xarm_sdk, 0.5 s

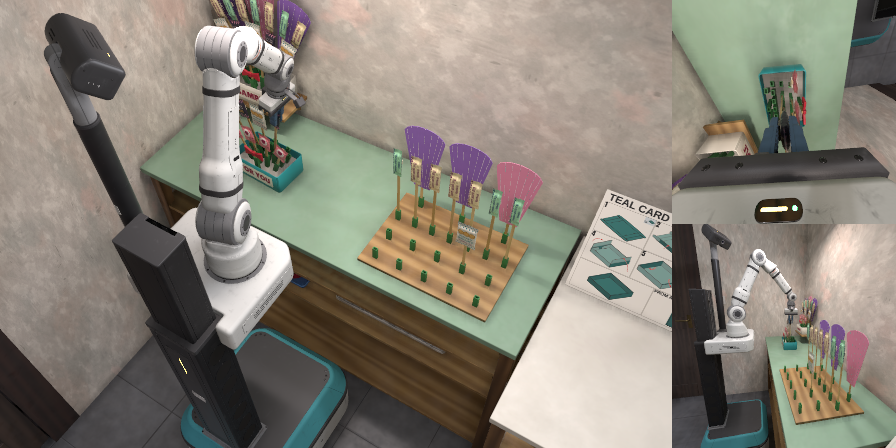R 496 174 264, 2 19 -98, -100 8 -1, 14. Base. Camera -595 -819 1566, 50 37 -78, 54 -84 -5
arm.set_servo_cartesian([496.1, 173.6, 263.7, -179.6, 11.3, -94.3])
arm.set_gripper_position(107)
base.move(0.0, 0.0, 0.0)

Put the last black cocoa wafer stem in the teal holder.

arm.set_servo_cartesian([496.3, 176.3, 250.5, -179.6, 11.3, -94.3])
arm.set_gripper_position(70)
